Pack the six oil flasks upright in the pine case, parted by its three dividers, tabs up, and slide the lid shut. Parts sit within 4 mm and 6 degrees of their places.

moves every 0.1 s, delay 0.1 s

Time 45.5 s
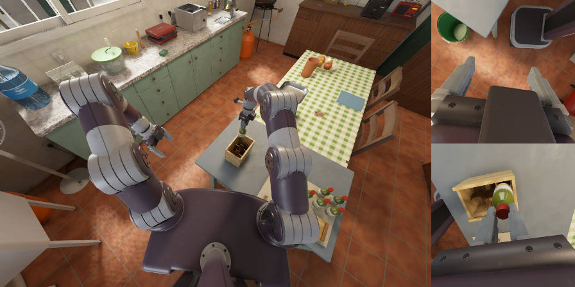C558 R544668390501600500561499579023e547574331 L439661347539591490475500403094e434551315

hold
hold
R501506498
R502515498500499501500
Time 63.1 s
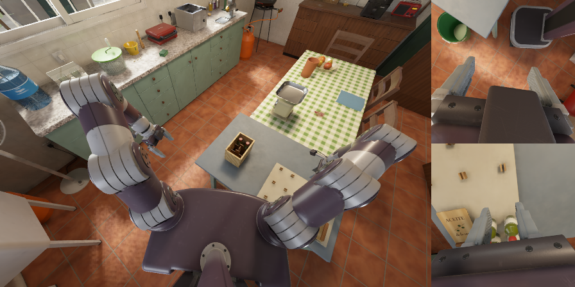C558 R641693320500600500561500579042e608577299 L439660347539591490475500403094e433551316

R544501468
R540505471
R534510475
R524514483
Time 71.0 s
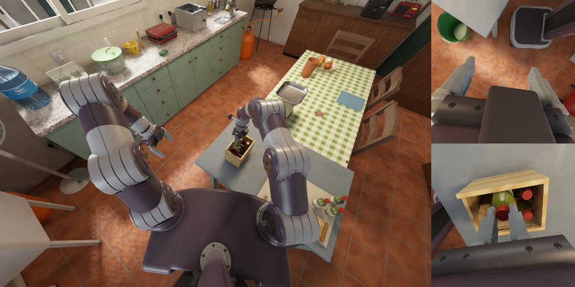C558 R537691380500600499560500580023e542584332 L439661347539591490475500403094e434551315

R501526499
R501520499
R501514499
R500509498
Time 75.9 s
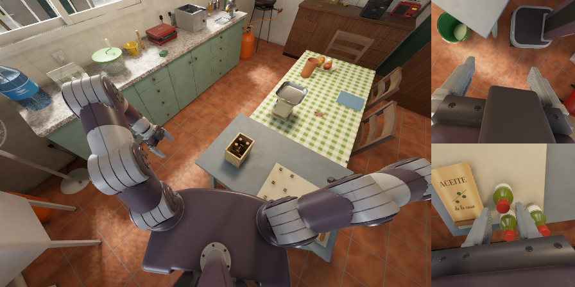C558 R652701288500600500561500579042e619583279 L439661347539591490475500403094e433552316

hold
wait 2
R500500500
hold
hold
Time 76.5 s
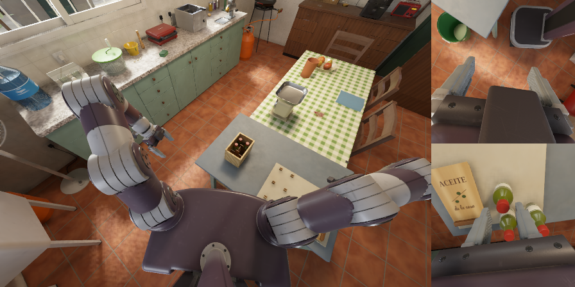C558 R652701289500600500561500579042e620583279 L439661347539591490475500403094e433552316

hold
R498506499
R498512499499500499500
R498512499
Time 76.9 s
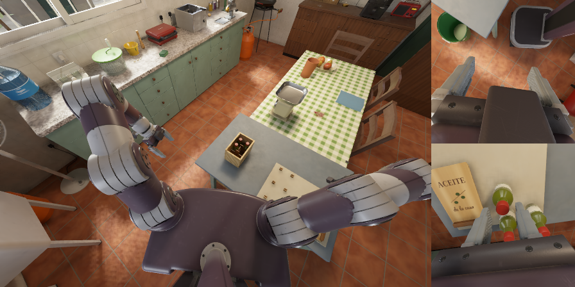C558 R652703289500600500561500579042e620584279 L439661347539591490475500403094e433552316

R499508499
hold
R499500499
R499499499501500500460
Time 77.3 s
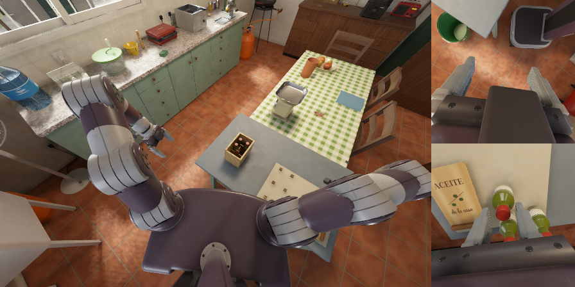C558 R652706288501600499561500579042e620587279 L439661347539591490475500403094e433552316

R499499499500500500460
R500499499500500500460
hold
hold
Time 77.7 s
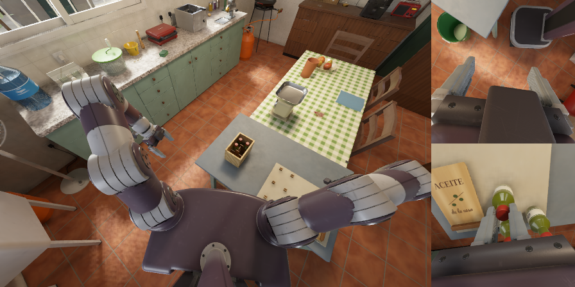C558 R652706288501600499561500579023e621588279 L439661347539591490475500403094e433552316

hold
R499490499
R499481500
R495470503
R488462507
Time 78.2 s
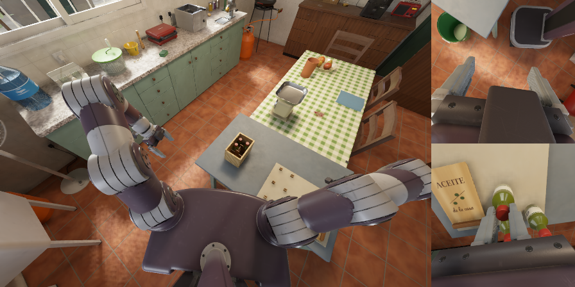C558 R652703288501600500561500579023e619584279 L439661347539592490475500403094e433552316

R478465516
R468473523
R461481528
R457485531
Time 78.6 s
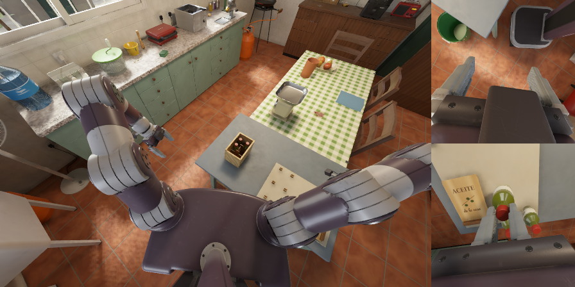C558 R643689296502600500561499579023e612571283 L439661347539592490475500403094e433552316

R456486533
R456486532
R456486532
R456486532
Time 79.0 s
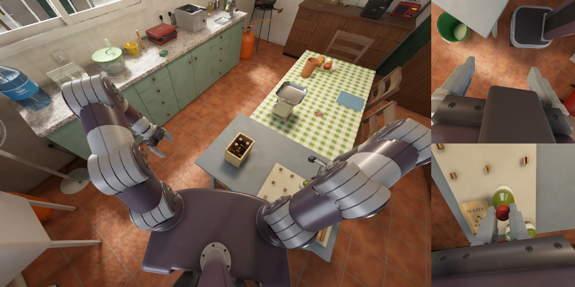C558 R625683310502600499561499579023e600563293 L439661347539592490475500403094e433552316

R457486532
R457486532
R456486532
R457486532
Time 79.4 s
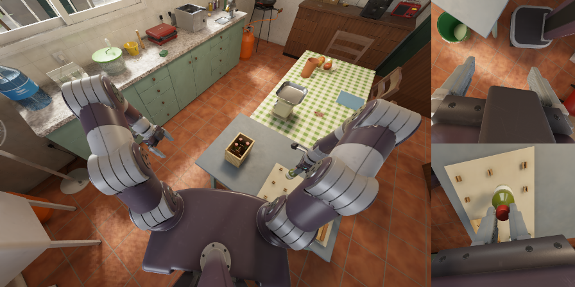C558 R607677324501600500561499579023e587557302 L439661347539591490475500403094e434552316

R457488532
R456489533
R456490534
R456492533
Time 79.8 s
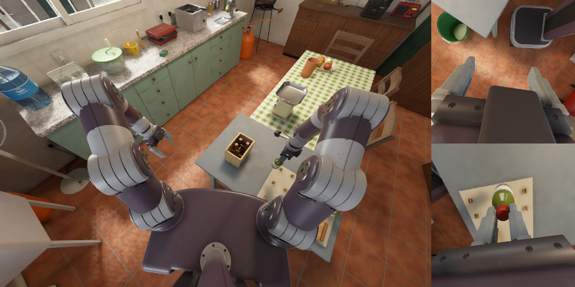C558 R588672339501600499561500579023e573554308 L439661347539591490475500403094e434552316

R456494533
R456495534
R456497533
R457498533
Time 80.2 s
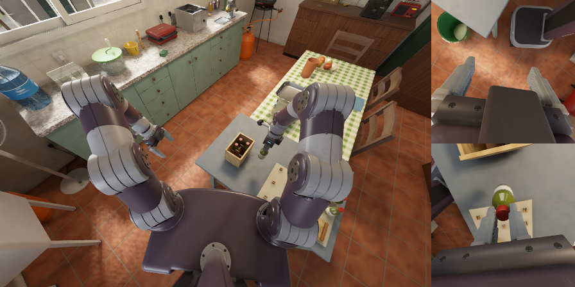C558 R569670354501600500561500579023e561556315 L439661347539591490475500403094e434552315

R459498531
R464499527
R474499519
R484499512
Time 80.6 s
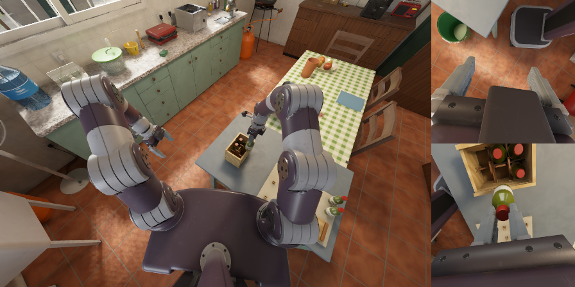C558 R551669368501600500561500579023e551561321 L439661347539591490475500403094e434552315

R493499505
hold
R500499499
hold
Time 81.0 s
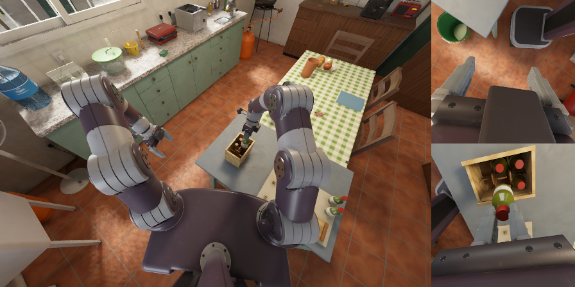C558 R547669371501600500561500579023e548563322 L439661347539591490475500403094e434552315

hold
hold
hold
R502498498
hold
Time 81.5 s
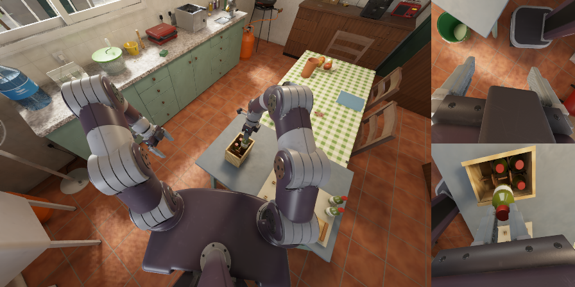C558 R547669371500600500561500579023e548563322 L439661347539591490475500403094e434552315

hold
R501499499
hold
R501503499
R501510499
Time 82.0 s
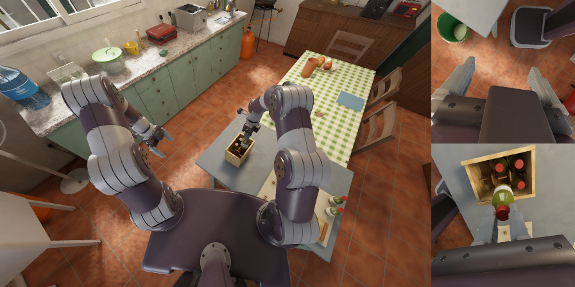C558 R547670371500600500561500579023e549563322 L439661347539591490475500403094e434552315

R502518499
R501525499500499500500
R501530499
R501532498
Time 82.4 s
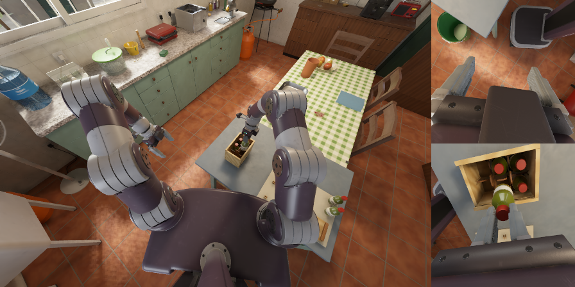C558 R547679371501600500560500580023e549568325 L439661347539591490475500403094e434552315

R501531498
R500531499
R500531499
R500531498
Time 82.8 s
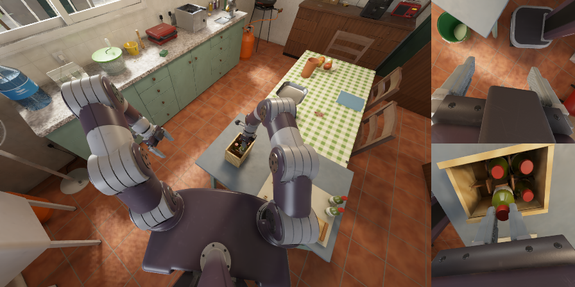C558 R547694371501600499560500580023e548579330 L439661347539591490475500403094e434552315

R501527498
R501520499
R501513499
R500508499
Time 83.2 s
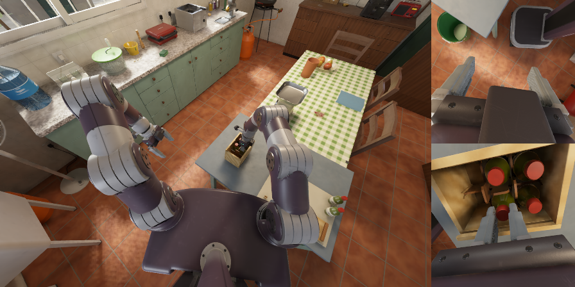C558 R548705371501600500560500580023e548589333 L439661347539591490475500403094e434552315

R500505498
hold
hold
hold
R501501499500500500510
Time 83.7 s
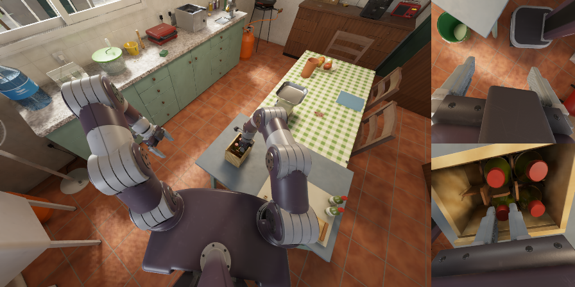C558 R548707371501600500560500580023e548592334 L439661347539591490475500403094e434552316

R501500499500500500509
hold
hold
R500495499
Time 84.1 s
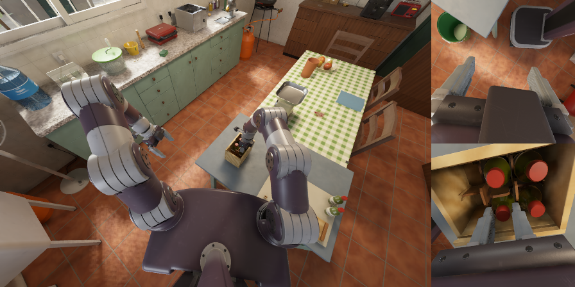C558 R548707371501600500560500580032e548592333 L439661347539591490475500403094e434552315

R500487499
R502477498
R504468497
R511469493
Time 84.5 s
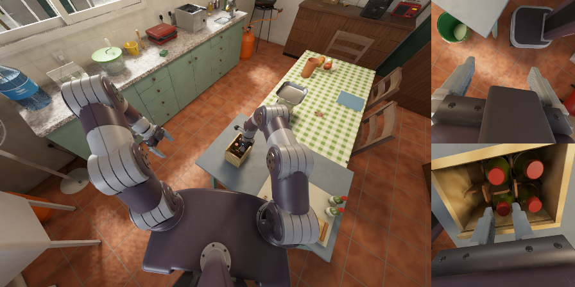C558 R548702371501600500560500580032e549587332 L439661347539591490475500403094e434552315

R521479486
R532490480499500500510
R542496474
R547499472
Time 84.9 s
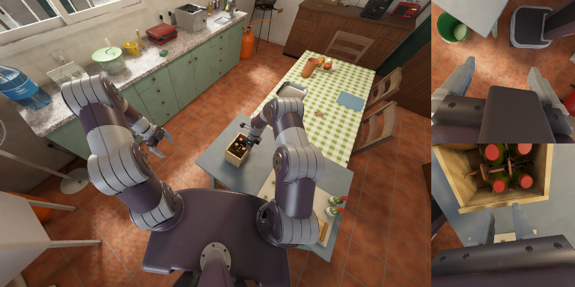C558 R556693366501600500560500580042e554577329 L439661347539591490475500403094e434552315

R548500470500500500500
R549500470
R549500470
R548500470
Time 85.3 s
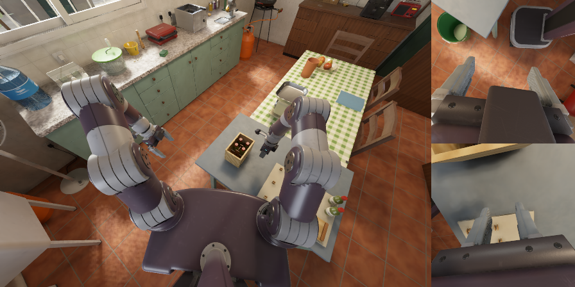C558 R577693354500600500560500580042e568573323 L439661347539591490475500403094e434552315

R548500470
R548500470
R548501470
R549501470
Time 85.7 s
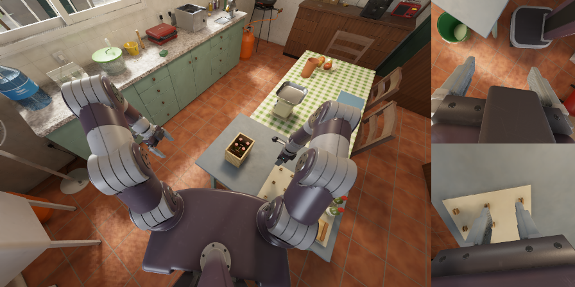C558 R597693341500600500560500580042e583572316 L439661347539591490475500403094e434552316

R549500470
R548500470
R548500471
R548500471500501499500
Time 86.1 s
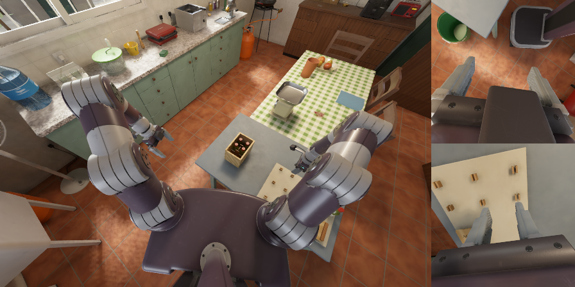C558 R618693328500600500560500580042e597574306 L439661347539591490475500403094e433552316

R548500470
R549500470
R548500471
R548500471
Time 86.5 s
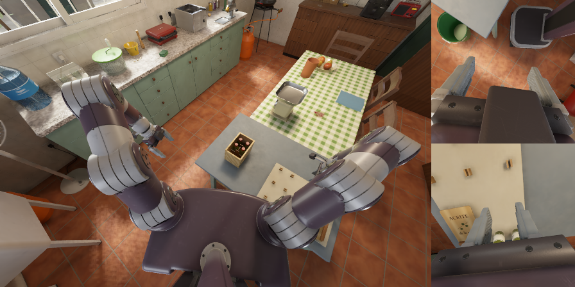C558 R639694315500600500561500579042e609577296 L439661347539591490475500403094e433552316

R548500470
R548500470
R548501470
R546504473
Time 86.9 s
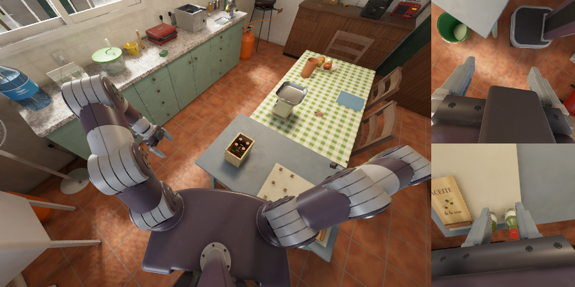C558 R660694303500600500561500579042e618584286 L439661347539591490475500403094e433552316

R540509476
R529513482
R515514490
R505511495
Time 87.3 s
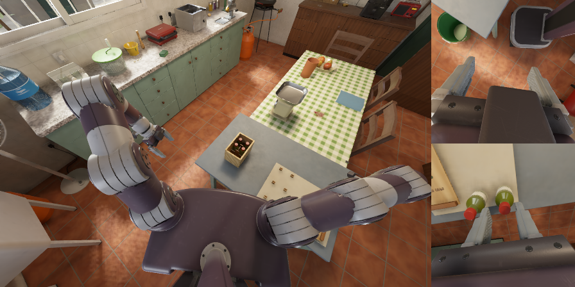C558 R677698293500600500561500579042e625597279 L439661347539591490475500403094e433552316

R501505498
hold
hold
hold
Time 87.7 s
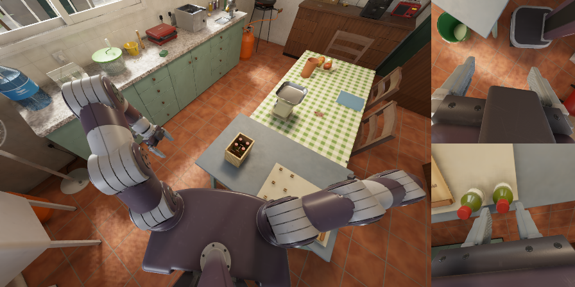C558 R679701292501600500561500579042e626601278 L439661347539591490475500403094e433552316

hold
hold
R498498500
R497498500
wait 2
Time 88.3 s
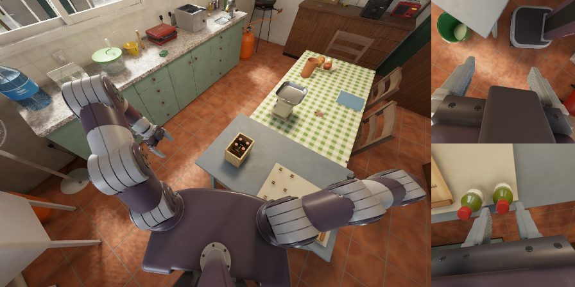C558 R678701292501600500561500579042e625600278 L439661347539591490475500403094e433552316

hold
R499506499
R499512498
R499512499
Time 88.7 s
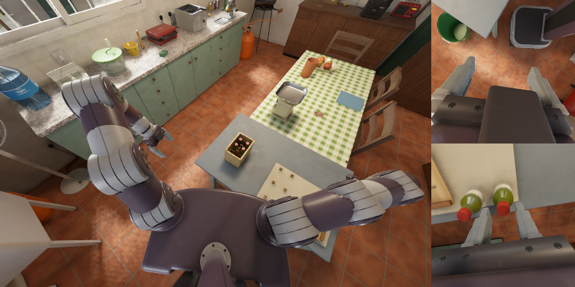C558 R678703292501600500561500579042e626601278 L439661347539591490475500403094e433552316

R500508499
hold
R499499499
R498499499500500499460
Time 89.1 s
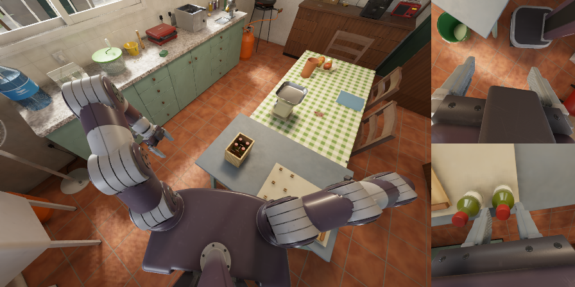C558 R678706292501600500561500579042e626605278 L439661347539591490475500403094e433552316

R499499499500500499460
R499498499501500500476
hold
hold
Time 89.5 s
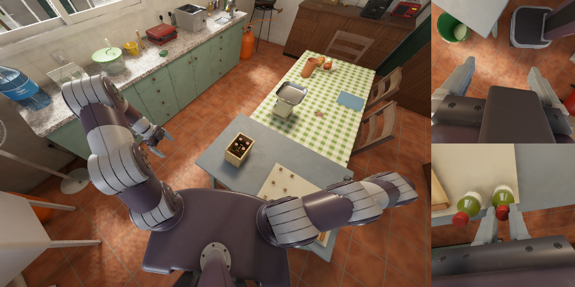C558 R678706292501600500561499579023e626605278 L439661347539591490475500403094e433552316

hold
R499490500
R499481500
R494470502
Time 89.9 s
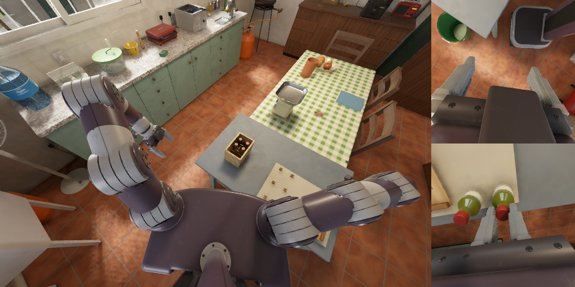C558 R678704292501600500561499579023e625604278 L439661347539592490475500403094e433552316

R487463505
R476466511
R465475516
R456483520
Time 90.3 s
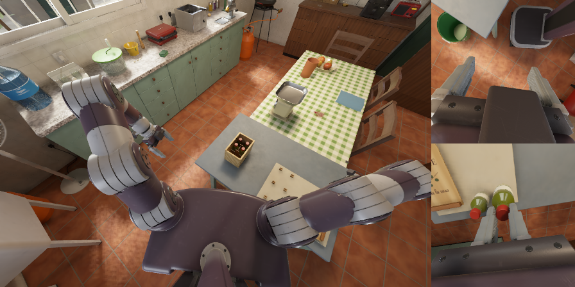C558 R671691296502600501561498579023e622588280 L439661347539592490475500403094e433552316

R452487523
R450489524
R450489523
R450489523
